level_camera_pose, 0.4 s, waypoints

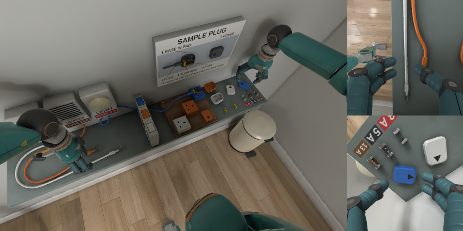R 371 585 518, 0 100 6, -97 -2 24, 57, tips 0 -37 146, 12 36 147, -12 37 146. L -269 582 141, 4 100 -8, -41 9 91, 30, tips 0 24 146, 12 -23 147, -12 -23 147. Base. Camera 633, 4 88 48, 100 -5 0
R593646380500600506403498524057t500500500i500500500m500500500 L433646285504600492459509591030t500500500i500500500m500500500 B500500500

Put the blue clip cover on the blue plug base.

R593646380501600506409498541057m500500501 L433646285504600493459508591030m500499500
